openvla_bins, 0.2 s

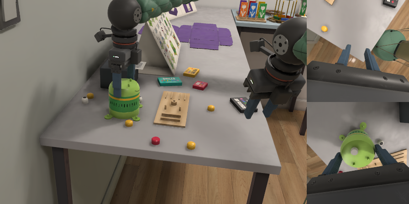R -84 -46 950, -4 89 45, 31 -42 85, 88. L 244 23 770, -12 66 74, 98 -6 21, 38. Camera 474, 4 -89 -45

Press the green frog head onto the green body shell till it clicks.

128 122 125 128 128 128 182 127 128 128 128 128 128 87
